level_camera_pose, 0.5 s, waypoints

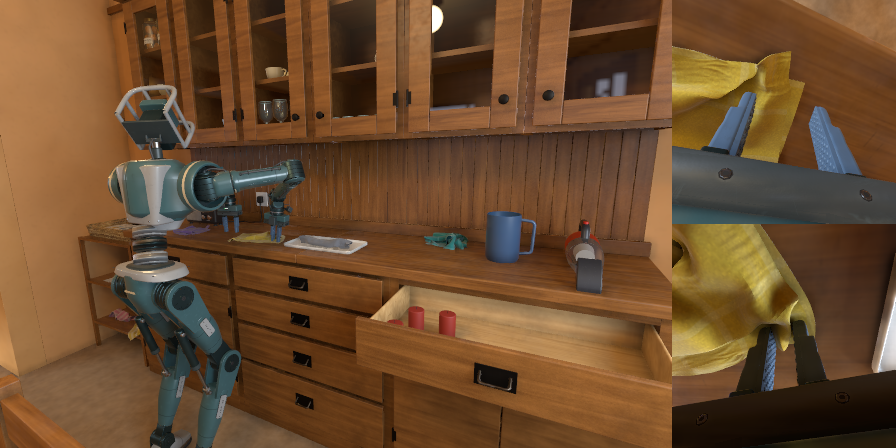R -294 399 1669, -11 99 5, 92 12 -37, 18. L -518 362 1738, 0 100 0, -94 0 35, 50. Base. Camera 599, -1 20 98, 100 3 0
R426600667489599505592512463018 L370590684500600500406500535050 B500500500

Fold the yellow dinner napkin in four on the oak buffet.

R427600667489599504592512463018 L372593676500600500406500535030
